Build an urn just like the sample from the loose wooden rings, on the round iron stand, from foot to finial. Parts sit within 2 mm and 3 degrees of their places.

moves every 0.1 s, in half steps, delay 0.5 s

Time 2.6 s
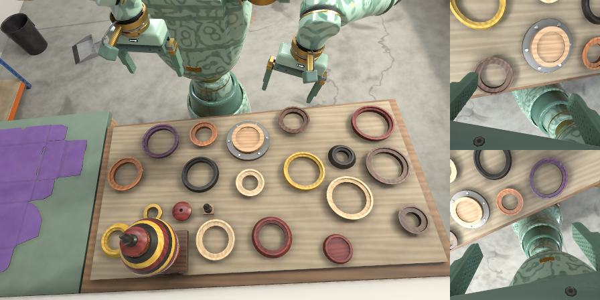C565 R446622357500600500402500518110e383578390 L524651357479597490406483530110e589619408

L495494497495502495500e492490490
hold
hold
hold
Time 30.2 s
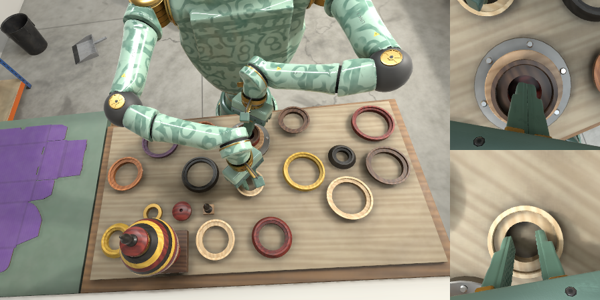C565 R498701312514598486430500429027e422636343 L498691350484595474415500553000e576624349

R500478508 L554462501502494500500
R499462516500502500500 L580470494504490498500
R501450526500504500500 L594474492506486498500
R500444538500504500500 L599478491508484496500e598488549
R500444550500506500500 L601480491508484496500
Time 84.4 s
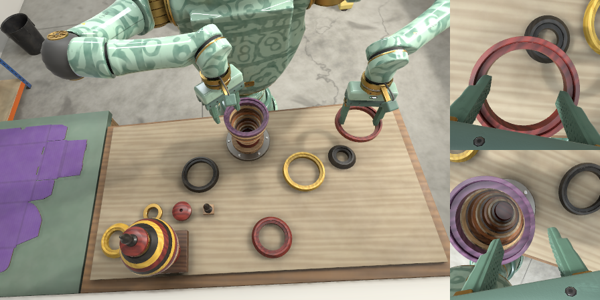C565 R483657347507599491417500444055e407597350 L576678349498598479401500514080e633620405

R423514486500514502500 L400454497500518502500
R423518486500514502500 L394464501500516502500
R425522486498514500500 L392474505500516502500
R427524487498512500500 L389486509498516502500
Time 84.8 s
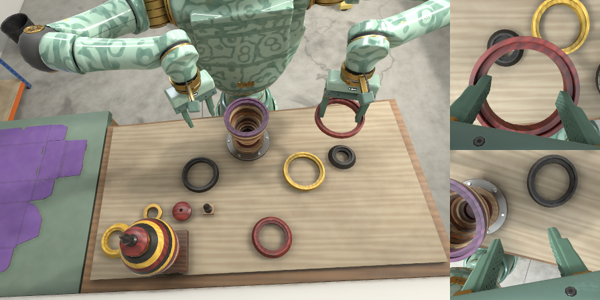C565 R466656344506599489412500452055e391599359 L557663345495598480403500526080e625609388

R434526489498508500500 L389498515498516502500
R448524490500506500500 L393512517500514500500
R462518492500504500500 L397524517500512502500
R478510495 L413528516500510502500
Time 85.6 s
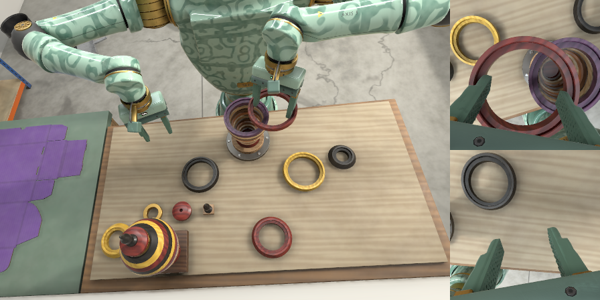C565 R435665338505599487405501468055e369612380 L512652347491598482413501549080e589592360

hold
hold
hold
hold
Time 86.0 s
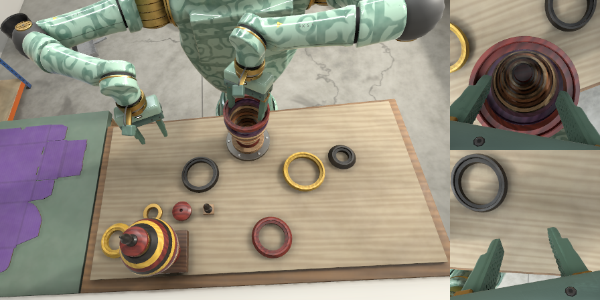C565 R432667337504599486405500469055e368613382 L497658350490598483415500553080e575593354

R502498500 L502498502
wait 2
L502506500
L500514500
L500514500
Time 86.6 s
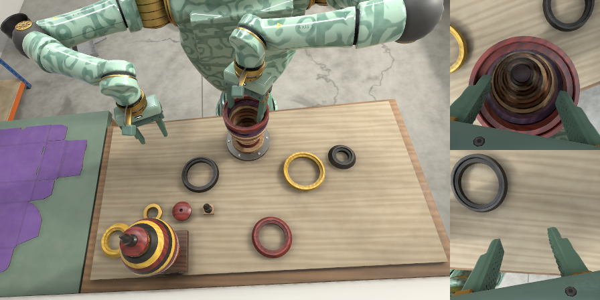C565 R432667337504599486405500469055e368613382 L497658350489598483415500553080e575594354

L500510502
L500508502
L500508502
L500506500
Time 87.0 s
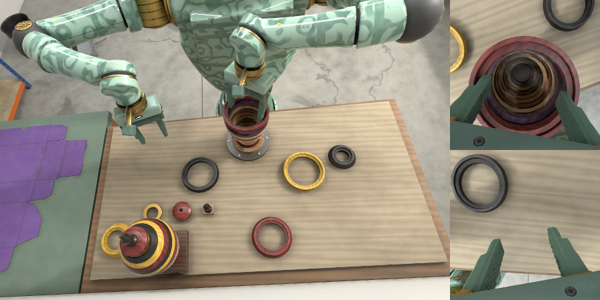C565 R432666337504599486405500469055e368613382 L498658350489598483415500553080e575594354

L502504500
hold
hold
hold
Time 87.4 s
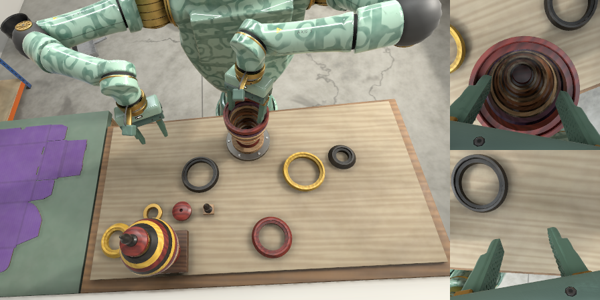C565 R432666337504599486405500469055e368613382 L498661350489598483415500553080e575596353

L500500502500500500490
L500500502500498500490
L500500500500498500490
L500498500500500500486
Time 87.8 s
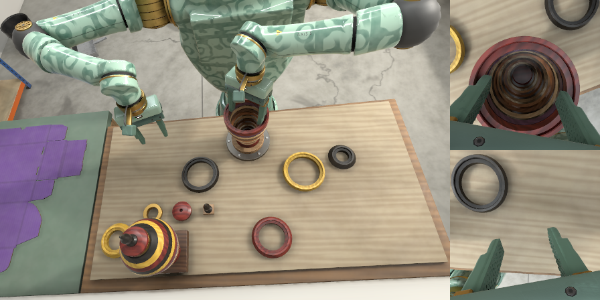C565 R432666337504599486405500469055e368613382 L498662350489598483415500553080e575596353

hold
hold
L502488502
L504468506
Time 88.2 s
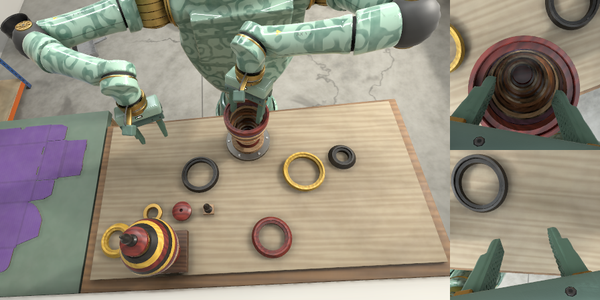C565 R432666337504599486405500469055e368613382 L498662350489598482415500553070e575596353

L518458499e525480513
L543462478500498500500e549494516
L566472461500496500500e569504521
L578480452500494500500e573510525
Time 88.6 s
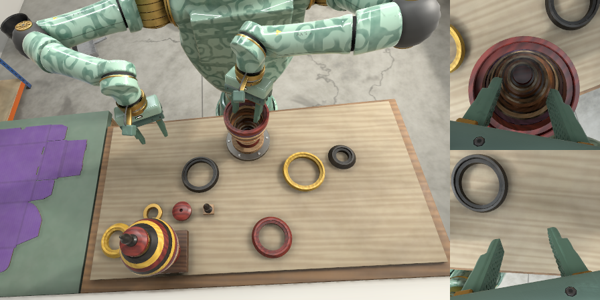C565 R432666337504599486405500469055e368613382 L498662350489598483415500553056e575596353

L584488450500492500500e575520528
L586502454500492500500
L584522456500492498495
L580542458500490498500
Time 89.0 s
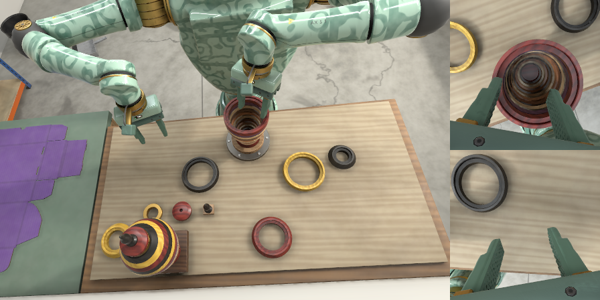C565 R432666337504599486405500469055e368613382 L504654347489598482415500552056e580593355

L568558461500490498500
L556570465498492500500
L541582470498492500500
L531590473500492498500
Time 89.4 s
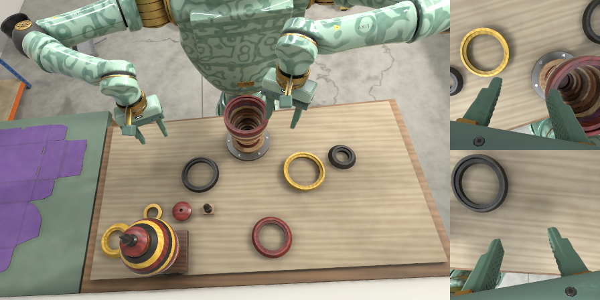C565 R432666337504599486405500469055e368613382 L522653337489598482412499548056e597597361

L519592475500492498500
L509592478498494500500
L503582484498496500500
L499566488498496500500
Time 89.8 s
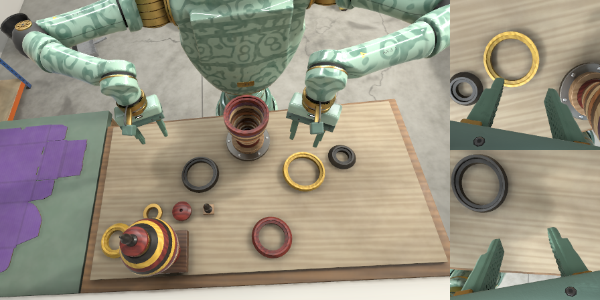C565 R432666337504599486405500469055e368613382 L536667328491598481409499542051e607608366

L496542492
hold
L500502500
hold
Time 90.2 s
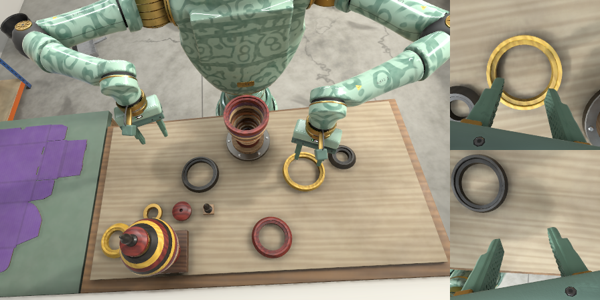C565 R432666337504599486405500469055e368613382 L540687323492598481407500537051e608620365

hold
L498510500
L496520500
L496522500
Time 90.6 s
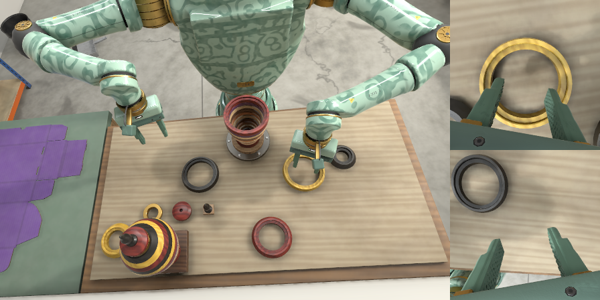C565 R432666337504599486405500469055e368613382 L539694321493598480406500535051e607626364

L498518498
L498514500
L500508500500500500519
L500502500
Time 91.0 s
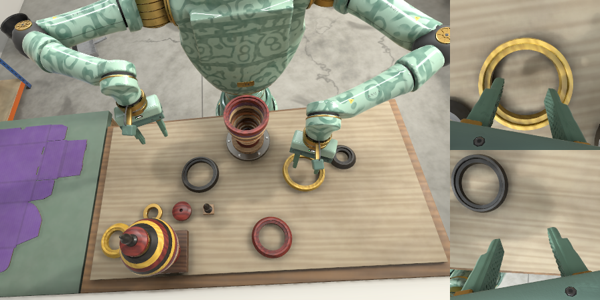C565 R432666337504599486405500469055e368613382 L539696321493598480406500535051e607627364

L500500500500502500513
hold
L500498500500502500500
hold
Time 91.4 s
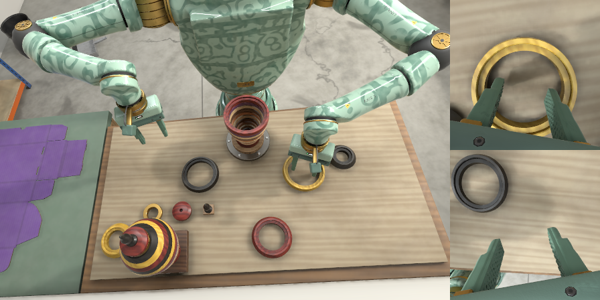C565 R432666337504599486405500469055e368613382 L539700321493598480406500535051e605629363

hold
hold
R512502495500498500487 L498476504
R527510487 L496452504500502500500
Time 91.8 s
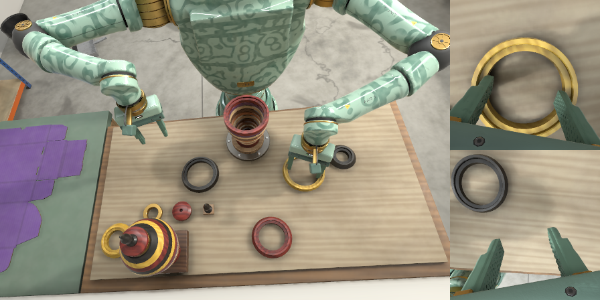C565 R432666337504599486405500469055e368613382 L539700321493598480407500536075e605629363

R541526480498496498500 L494426504500504500500
R547540474496494498500 L492410506500504500500
R549550474496492498500 L490400508500504500500
R549556474496492498500 L488396509500506500500
R551560472494490498500 L483396511502506500500
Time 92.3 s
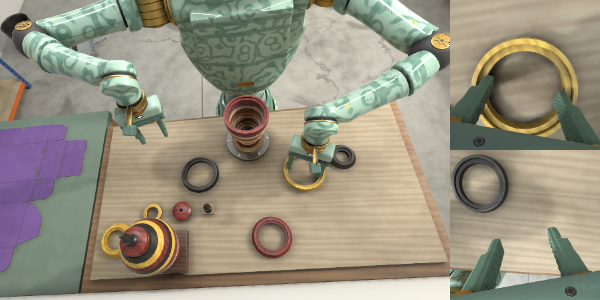C565 R433667337504599486405500469054e369613381 L538698321493598481407500537075e606628363

R549562472494490498500 L479398515502506500500
R545560476494492496500 L469404523500508500500
R541554478496494496500 L457414530500508500500
R533542482496494498500 L440440543500508500500
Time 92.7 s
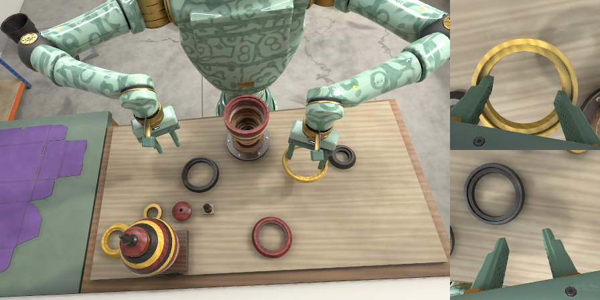C565 R442675332505599485406500465042e375615371 L537680322492598480408500540075e606618363

R525530485 L425466553500506500500
R512516493 L417488558500506500500
R504504498 L415504560500506500500
L417514560500506502500
